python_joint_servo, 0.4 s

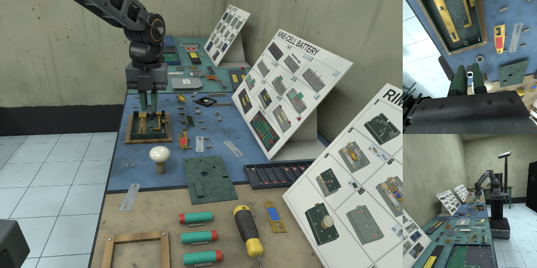R joints 29 40 82 0 58 -30, 525 -260 924, 0 0 -100, 2 -100 0, 15. Torso joints 479. Base. Camera -120 -381 1225, 86 -2 -51, 0 -100 4
arm.servo_j([0.510, 0.698, 1.429, 0.000, 1.019, -0.530])
arm.gripper.move(0.015)
torso.move(0.479)
base.move(0.000, 0.000, 0.000)

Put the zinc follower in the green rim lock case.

arm.servo_j([0.427, 0.978, 1.062, 0.005, 1.103, -0.612])
arm.gripper.move(0.000)
